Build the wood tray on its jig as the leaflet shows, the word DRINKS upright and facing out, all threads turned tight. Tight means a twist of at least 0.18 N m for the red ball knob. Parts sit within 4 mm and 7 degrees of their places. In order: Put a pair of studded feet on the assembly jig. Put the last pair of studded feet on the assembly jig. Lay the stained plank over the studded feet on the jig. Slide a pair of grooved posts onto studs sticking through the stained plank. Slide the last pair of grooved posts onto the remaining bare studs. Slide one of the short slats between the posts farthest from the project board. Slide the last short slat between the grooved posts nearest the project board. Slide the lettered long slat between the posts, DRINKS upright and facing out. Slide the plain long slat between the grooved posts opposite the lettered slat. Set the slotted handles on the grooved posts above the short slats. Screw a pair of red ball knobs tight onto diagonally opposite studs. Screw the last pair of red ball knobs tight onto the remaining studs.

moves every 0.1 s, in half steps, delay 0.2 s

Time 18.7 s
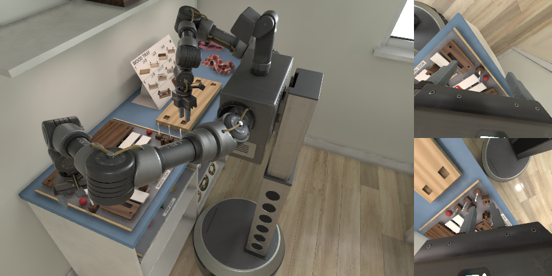C542 R480691491500600500570500428030e482606552 L405695382500600500406500467110e449617349

B500500485
L503502492
L501502494
hold
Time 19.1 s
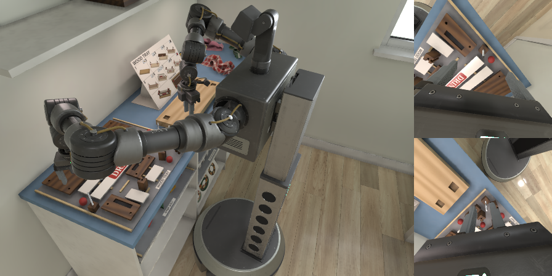C542 R484692502500600500560500420030e492606560 L396695404500600499402500479110e437617361

hold
hold
hold
R500500498
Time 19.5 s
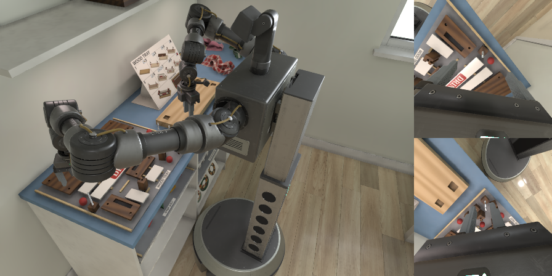C542 R484692501500600500560500420030e492606559 L396695403500600500402500478110e438617361

hold
hold
hold
R493492493e503482490 L502490498500500500460
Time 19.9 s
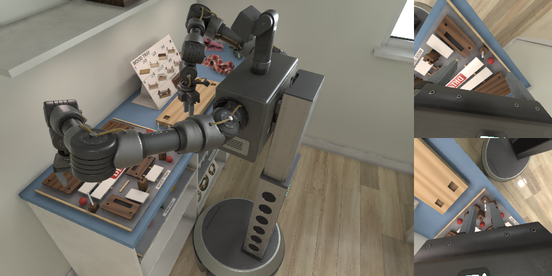C542 R484692501500600500560500420030e492606559 L396695403500600500402500478110e438617361

R481494484500498500500e506466476 L502488496500500500460e504486498
R464524473e496476455 L503516492500500500460e502498496
R453560466500496500500e479514446 L503550488500500500460
R458570472 L501558492500500500460
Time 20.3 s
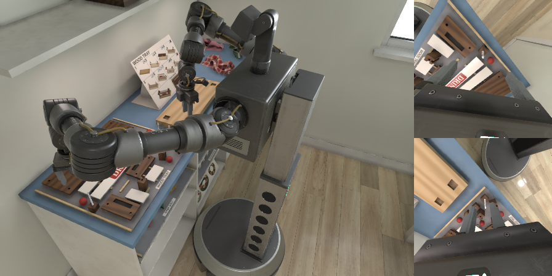C542 R482691500500600500560500420030e492603557 L396694403500600500402500478106e438616360

R475558484 L498544496500500500460
R492532495 L500520500500500500467
R502510502
hold
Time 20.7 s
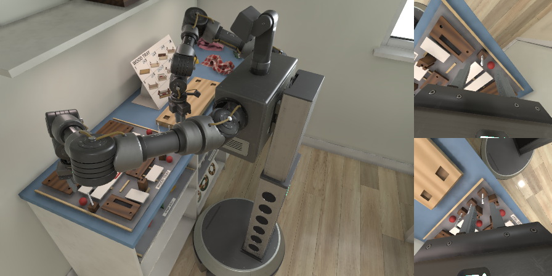C542 R474703494501600500562500421030e488608548 L396704401500600500402500478049e438620360

L502500500
hold
hold
R500500500
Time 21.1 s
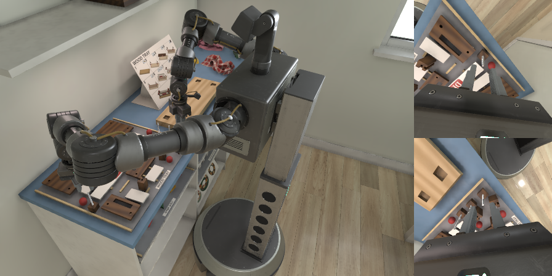C542 R474704495500600500562500421030e488609548 L397704401500600500402500478030e438620360

hold
L502498500
hold
hold
